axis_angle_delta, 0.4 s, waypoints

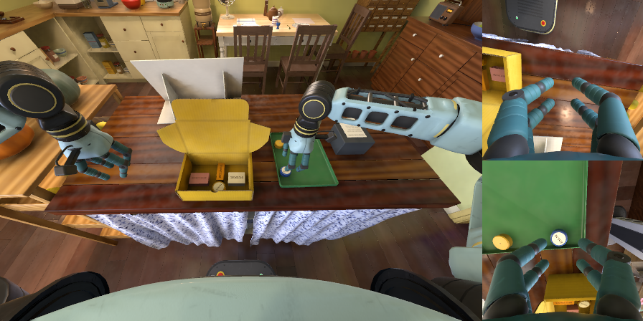R 439 -172 994, -1 0 -100, -100 4 1, 45, tips 19 -30 132, 19 30 131, -19 30 131, -19 -30 131. L 363 330 1068, 0 2 -100, -16 99 2, 25, tips 19 21 131, 19 -21 131, -19 -21 131, -19 21 131. Base. Head -1 54. Camera 126 -1 1424, 59 -1 -81, -1 -100 0

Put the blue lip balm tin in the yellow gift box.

right position: 0.9 -1.2 -7.4; rotation: -0.86 -0.25 -0.45 0.7; gripper: 4.5; thumb: 0.0 -0.1 -0.1; index: 0.0 0.1 0.0; middle: 0.0 0.1 0.0; ring: 0.0 0.0 0.0
left position: 0.0 0.0 0.0; gripper: 2.6; thumb: 0.0 0.0 0.0; index: 0.0 0.0 0.0; middle: 0.0 -0.1 0.0; ring: 0.0 0.0 0.0
base: 0.0 0.0 0.0
head: 0.1 0.0
